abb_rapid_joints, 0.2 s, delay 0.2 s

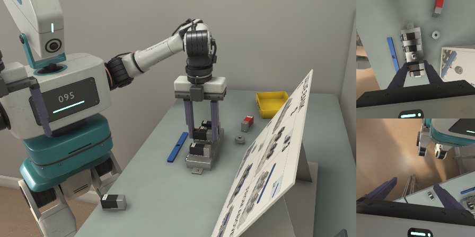R joints 155 40 -116 103 -40 100 -124, 340 -190 193, 0 0 -100, 0 100 0, 128. L joints 121 42 -105 88 113 -97 -14, 488 240 75, 1 -1 -100, 85 53 0, 55. Torso joints 199. Base. Camera 1043 -260 532, -70 53 -47, 64 76 -9
T_ROB_R: MoveAbsJ [154.5,39.7,-115.7,102.7,-40.4,99.9,-124.0], vmax, fine, tool0;
T_ROB_R: g_MoveTo 128.0;
T_ROB_L: MoveAbsJ [121.5,42.1,-105.0,87.6,112.7,-97.1,-14.3], vmax, fine, tool0;
T_ROB_L: g_MoveTo 55.1;
Set_torso [198.9];
Set_base [0.0,0.0,0.0];

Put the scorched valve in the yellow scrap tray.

T_ROB_R: MoveAbsJ [154.6,39.5,-115.6,102.3,-40.2,100.1,-124.1], vmax, fine, tool0;
T_ROB_L: MoveAbsJ [127.6,42.7,-106.4,81.5,115.6,-103.0,-11.7], vmax, fine, tool0;
T_ROB_L: g_MoveTo 45.2;
Set_torso [197.3];
Set_base [-0.2,0.0,0.0];
